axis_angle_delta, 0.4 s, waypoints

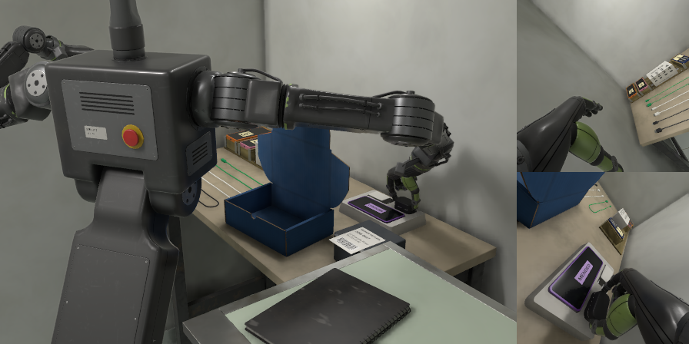R 467 -492 855, 17 -13 -98, 57 82 -1, 34, tips 14 13 124, 15 78 125, 7 45 63, -10 43 56, -22 42 51. L 400 394 1139, 40 -3 -92, -84 39 -38, 96, tips 15 12 123, 21 -106 124, 4 -106 125, -13 -107 122, -28 -104 102. Base. Camera -889 -640 1495, 85 35 -38, 37 -93 -3

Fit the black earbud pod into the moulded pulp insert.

right position: 0.0 0.0 -1.1; gripper: 1.9; thumb: 0.1 2.2 -0.4; index: 0.2 -2.1 -0.4; middle: 0.0 0.0 0.0; ring: 0.0 0.0 0.0; little: 0.0 0.0 0.0
left position: 0.0 0.0 0.0
base: 0.0 0.0 0.0
